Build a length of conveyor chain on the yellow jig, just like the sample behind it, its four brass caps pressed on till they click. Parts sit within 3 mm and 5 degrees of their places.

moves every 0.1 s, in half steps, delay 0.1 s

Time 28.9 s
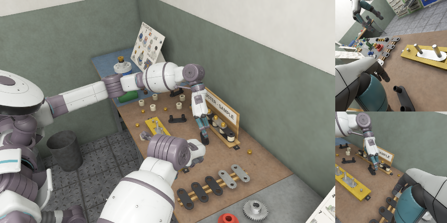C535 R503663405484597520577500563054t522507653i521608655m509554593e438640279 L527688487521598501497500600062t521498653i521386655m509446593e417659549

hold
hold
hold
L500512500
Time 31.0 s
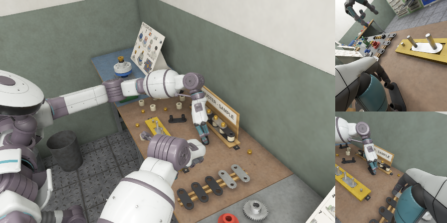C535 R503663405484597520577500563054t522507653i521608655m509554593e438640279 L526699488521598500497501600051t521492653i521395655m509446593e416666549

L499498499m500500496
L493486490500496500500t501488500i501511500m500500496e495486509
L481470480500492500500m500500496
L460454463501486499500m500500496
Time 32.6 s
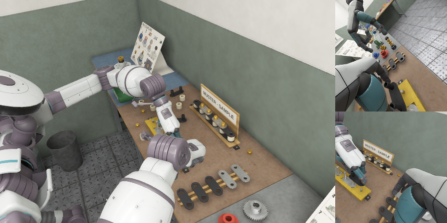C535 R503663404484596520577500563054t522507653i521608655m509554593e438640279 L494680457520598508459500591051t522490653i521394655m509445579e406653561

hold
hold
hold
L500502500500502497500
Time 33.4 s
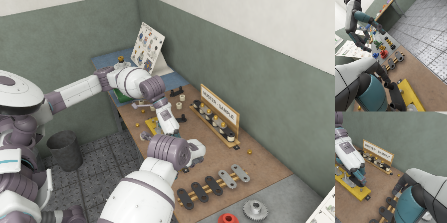C535 R503663405484597520577500563054t522507653i521608655m509554593e438640279 L494682457521597508460501592051t522490653i521394655m509445579e405654562

L500528500
L500532500e496514502
L500532500e496512502
L500526500e499508501
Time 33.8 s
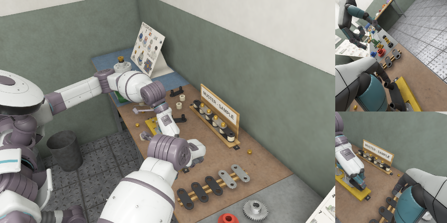C535 R503663405484597520577500563054t522507653i521608655m509554593e438640279 L494689457521597508460501592051t522490653i521394655m509445579e405658562

L500522500
L500520500
L500520500
L500514500
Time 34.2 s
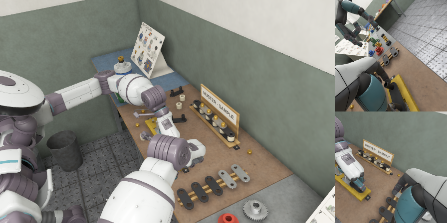C535 R503663405484597520577500563054t522507653i521608655m509554593e438640279 L494694457521597508460501592051t522491653i521395655m509445579e404660563

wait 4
L500500500t499494500i500506500
Lt500499500i500501500
Lt500501500i500499500
hold
Lt500501500i500499500
Lt500501500i500499500
Lt500505500i500495500m500500501
Lt500506500i500493500m500501507
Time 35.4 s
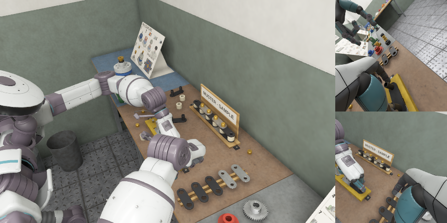C535 R503663405484597520577500563054t522507653i521608655m509554593e438640279 L494695457521597508460501592054t522493653i521393655m509445579e404661563

Lt500504500i500495500m500502509
Lm500501509
L500490500m500499507
L500472500
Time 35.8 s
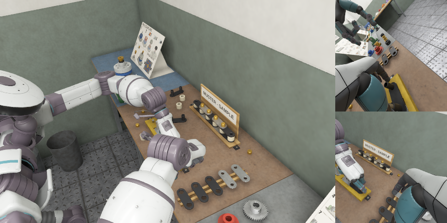C535 R503663405484597520577500563054t522507653i521608655m509554593e438640279 L494695457521597508460501592061t522498653i521386655m509447588e404661563

L500448503499492501500m500499503
L500430511497478503500
L503430530496468504500e486452515
L504448555493464505500e471462525
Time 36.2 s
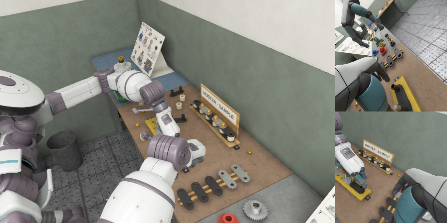C535 R503663405484596520577500563054t522507653i521608655m509554593e438640279 L494685458520598508454502589062t522498653i521386655m509445593e404656563

L505472575493462505500
L505496586493462505500
L505506589493464505500
L505512589496464504500
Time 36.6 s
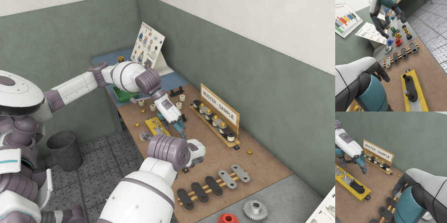C535 R503663405484596521577500563054t522507653i521608655m509554593e438640279 L494678472514599508431504572062t522498653i521386655m509445593e396651569

L505512586496464504500e452498532
L505510586494464503500e456496527
L505510589494464503500e459500524
L504512588495464506500e460502523
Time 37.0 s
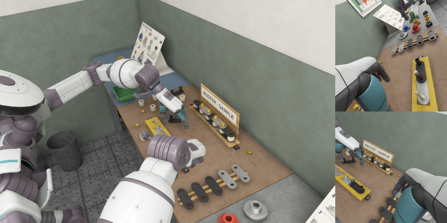C535 R503663404484596521577500563054t522507653i521608655m509554593e438640279 L495680491509599506414504551062t522498653i521386655m509445593e386652576

L506510587495462506500e463500520
L506510587494462503500e465500517
L504512588494464503500
L504516585496464504500
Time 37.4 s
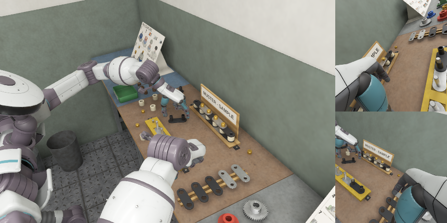C535 R503663405484596521577500563054t522507653i521608655m509554593e438640279 L496683510504600503403503526062t522498653i521386655m509445593e378652581

L504520572496470504500
L503524549497478503500
L501522525500488500500
L500512508
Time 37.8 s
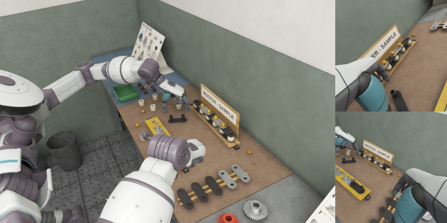C535 R503663405484597520577500563054t522507653i521608655m509554593e438640279 L496686524501600500400501506062t522498653i521386655m509445593e373654583

hold
hold
hold
hold
L499512499501498501500
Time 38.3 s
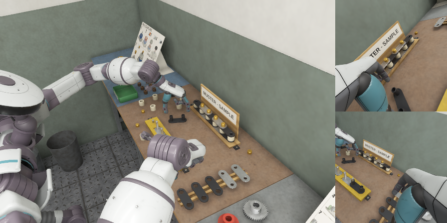C535 R503663405484597520577500563054t522507653i521608655m509554593e438640279 L497689526501600500400501502062t522498653i521386655m509445593e372655583

L496524499e496504502
L496536499e497510500
L499540501e493516502
L500538500e497514500
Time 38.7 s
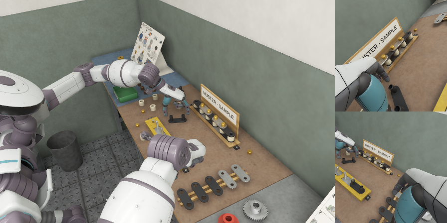C535 R503663405484597520577500563054t522507653i521608655m509554593e438640279 L496694526500600501400500501062t522498653i521386655m509445593e372656583

L500526500
L500512500
L500504500
hold
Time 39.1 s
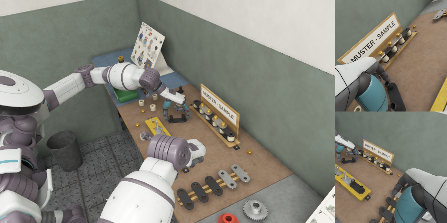C535 R503663405484597520577500563054t522507653i521608655m509554593e438640279 L496699526500600501400500501062t522498653i521386655m509445593e371658584

hold
Lt500497500i500503500
Lt500493500i500507500
Lt500490500i500510500
Lt500489500i500511500
Lt500501500i500501500
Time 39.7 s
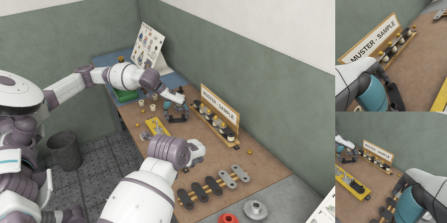C535 R503663405484597520577500563054t522507653i521608655m509554593e438640279 L496699526500600501400500501052t522492653i521394655m509445593e371658584

Lt500497500i501503500m500500499
Lt500493500i501507500m500501496
Lt500490500i501510500
L498492493500504500500m500500496
L494478483500514500500t500489500i500511500m500500496
L489468471500526500500m500500496
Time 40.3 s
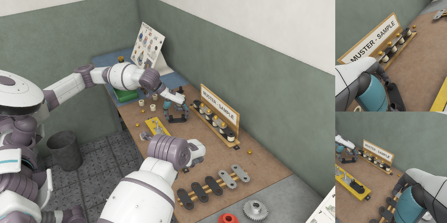C535 R503663405484597520577500563054t522507653i521608655m509554593e438640279 L496699525500600501400500502051t522491653i522395655m509446589e371658584

L486464462500534500500m500500496
L484466455500538500500m500500496
L484468455499540501500
L483470454499540501500t501488500m500500496e513490495
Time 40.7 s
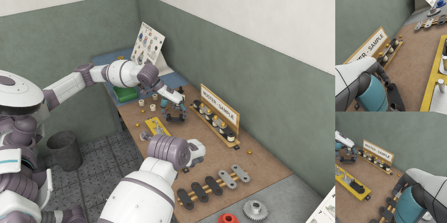C535 R503663405484597520577500563054t522507653i521608655m509554593e438640279 L493692518501600501403500525051t521491653i521395655m509446583e372657583

L484470455499538501500e513488495
L483470454499538501500e513492495
L483470454497538500500t500489500m500498499
L483474454499538501500
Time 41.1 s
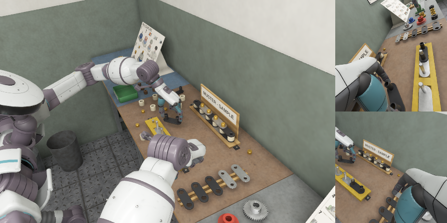C535 R503663405484597520577500563054t522507653i521608655m509554593e438640279 L489685508501600501414500552051t522491653i521395655m509446579e375655582

L483474454499538501500
L484474453500538500500
L482476451500538500500
L481482450499538501500e532498483
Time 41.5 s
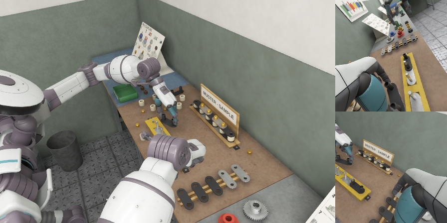C535 R503663405484597520577500563054t522507653i521608655m509554593e438640279 L486681499501600500430500571052t522491653i521395655m509444579e380655580

L481488447499540501500e533500482
L485500457499534501500e529506483
L489516471499522501500
L494520486499510501500
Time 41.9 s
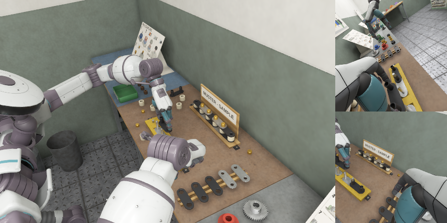C535 R503663404484597520577500563054t522507653i521608655m509554593e438640279 L482678487501600500455501589052t522491653i521395655m509444579e387655576

hold
L500500500
hold
hold
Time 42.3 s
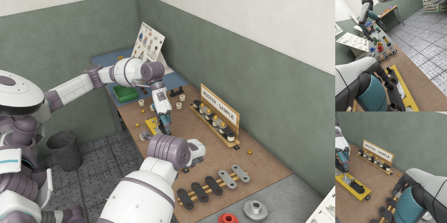C535 R503663405484597520577500563054t522507653i521608655m509554593e438640279 L481680486501600499459501591052t522491653i521395655m509444579e387657575

hold
hold
L499500499501500501500
L496502499
L497508497503500500500
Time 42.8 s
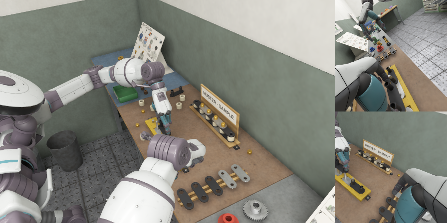C535 R503663405484597520577500563054t522507653i521608655m509554593e438640279 L481680486500600500459500591052t522491653i521395655m509444579e388657575

L499516499
L499522499
L500526500
L500528500
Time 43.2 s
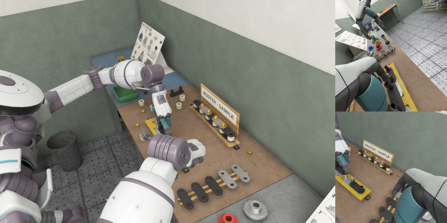C535 R503663405484597520577500563054t522507653i521608655m509554593e438640279 L481684485500600501459499591052t522491653i521395655m509444579e387658575

L500532500
L500532500
L500532500e492514503
L500528500e496506502
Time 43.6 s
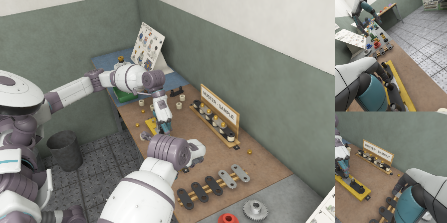C535 R503663405484597520577500563054t522507653i521608655m509554593e438640279 L481691485500600501459499591052t522491653i521395655m509444579e386662575

L500522500
L500512500
hold
hold
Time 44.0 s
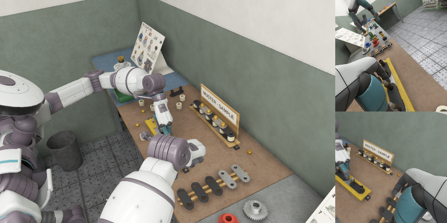C535 R503663405484597520577500563054t522507653i521608655m509554593e438640279 L481695485500600501459499591052t522491653i521395655m509444579e386663576

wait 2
Lt500494500i501505500
Lt500499500i500501500
Lt500501500i500499500
hold
Lt500501500i500499500
Lt500501500i500499500
Lt500505500i500495500m500500501
Lt500506500i500494500m500501506
Lt500504500m500500507
Lt500501500i501498500m500500507
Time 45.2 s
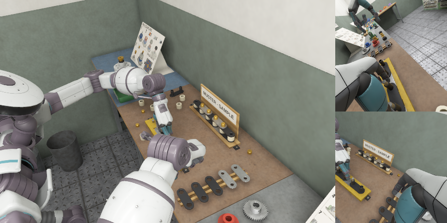C535 R503663405484597520577500563054t522507653i521608655m509554593e438640279 L481695485500600501459499591060t522497653i521388655m509444581e386664576

L500490500m500500507
L500472500m500501506
L500448506500492500500m500501504
L502428513500478500500m500501502
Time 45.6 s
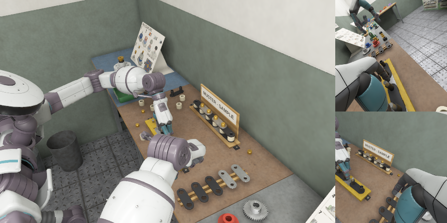C535 R503663405484597520577500563054t522507653i521608655m509554593e438640279 L481693486500600501459499591062t521498653i522387655m509445590e386663575

L504428531500468500500e479454516
L508446556500464500500m500500501e461460524
L510470577500462500500
L512492587499462499500
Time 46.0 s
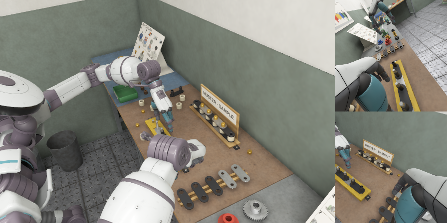C535 R503663404484596521577500563054t522507653i521608655m509554593e438640279 L481680490500600501444499583061t521498653i522386655m509446592e382654579

L514506589499462499500
L515508590500462500500
L514506589501462499500e460490517
L514506589501462499500e461488516
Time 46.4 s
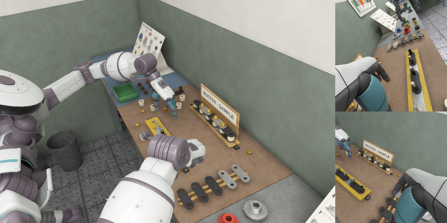C535 R503663405484596520577500563054t522507653i521608655m509554593e438640279 L485678511500600500421500561062t521498653i522386655m509446593e372654584

L512506587501464499500e462492514
L514506589501464499500e468496511
L512508590500462500500e472496510
L514508589500462500500e476496508
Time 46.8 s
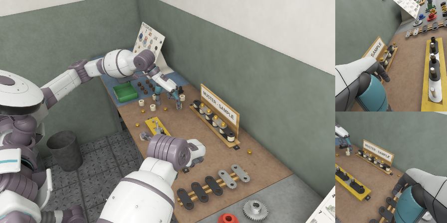C535 R503663404484596520577500563054t522507653i521608655m509554593e438640279 L487680530500600500407500537062t521498653i522386655m509446593e364652587

L514506589501462499500e480496506
L514504589501462499500e485496505
L514506589503462500500e489496503
L514508589503462500500e489496503
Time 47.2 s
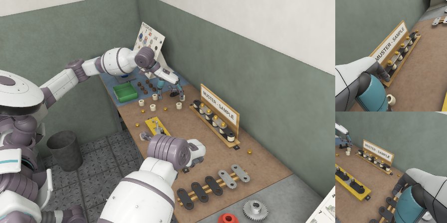C535 R503663405484597520577500563054t522507653i521608655m509554593e438640279 L490681549500600499400500510062t521498653i522386655m509446593e359651588

L514508589501464499500e493498502
L514508589501464499500e493498502
L514506589501462499500
L515508587503462500500
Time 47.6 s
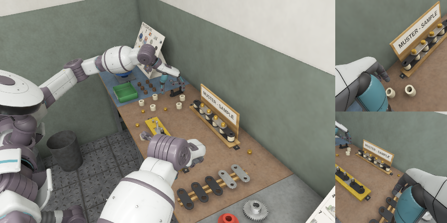C535 R503663405484597520577500563054t522507653i521608655m509554593e438640279 L493683569500600499402500482062t521498653i522386655m509446593e357651589

L516508586503462500500
L515512584503464500500
L513518572501468499500e511498497
L508526551501478499500
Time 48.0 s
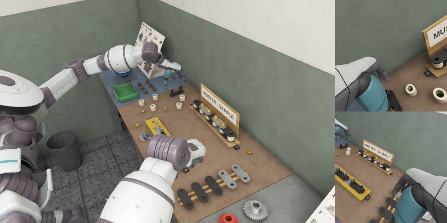C535 R503663404484597520577500563054t522507653i521608655m509554593e438640279 L496684587500600500410500456062t521498653i522386655m509446593e359651588

L504522525503488500500
hold
L501502499
L501500499500500500500
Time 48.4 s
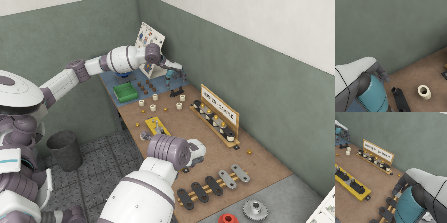C535 R503663405484597520577500563054t522507653i521608655m509554593e438640279 L497688595501600500416501446062t521498653i522386655m509446593e360651588

hold
hold
L499512499
L496524499
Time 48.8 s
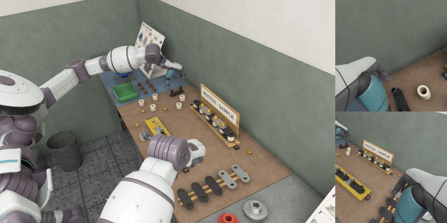C535 R503663405484597520577500563054t522507653i521608655m509554593e438640279 L497689594501600500416501446062t521498653i522386655m509446593e360651588

L497538500501500501500
L500540500
L500536500
L500526500
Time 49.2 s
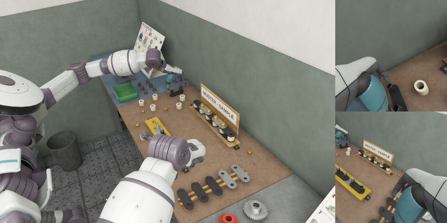C535 R503663405484597520577500563054t522507653i521608655m509554593e438640279 L496695594500600501416501446062t521498653i522386655m509446593e360654588

L500512500
hold
hold
hold
L499502501500498500500t500497500i500504500
